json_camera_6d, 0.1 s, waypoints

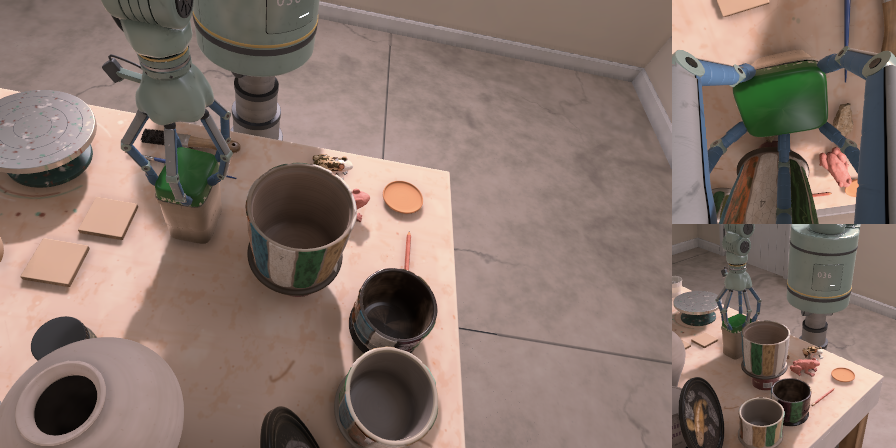R -225 -80 697, -9 58 81, 96 -17 23, 79, tips 0 -60 191, 63 -21 191, 29 40 191, -16 22 191, -49 -16 191. Camera 691, 15 -57 -81
{"arm": {"position": [-0.225, -0.080, 0.697], "rotation": [-0.272, -0.794, 0.543, 0.958, -0.172, 0.229], "gripper": 0.079, "thumb": [0.000, -0.060, 0.191], "index": [0.063, -0.021, 0.191], "middle": [0.029, 0.040, 0.191], "ring": [-0.016, 0.022, 0.191], "little": [-0.049, -0.016, 0.191]}}

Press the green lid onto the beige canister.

{"arm": {"position": [-0.225, -0.079, 0.699], "rotation": [-0.272, -0.794, 0.544, 0.958, -0.172, 0.230], "gripper": 0.064, "thumb": [0.000, -0.029, 0.187], "index": [0.019, -0.006, 0.185], "middle": [0.004, 0.007, 0.180], "ring": [0.009, -0.011, 0.173], "little": [-0.008, -0.002, 0.180]}}
